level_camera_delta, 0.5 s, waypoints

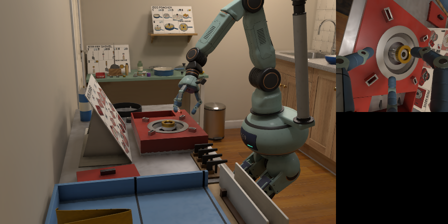R 67 397 1371, -25 79 -56, -95 -30 1, 77, tips 0 -46 147, 41 24 147, -41 24 147. Base. Camera 535, 0 29 96, 100 0 0

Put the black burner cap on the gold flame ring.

R403508663500544504501t500500500i500500500m500500500 B500500500
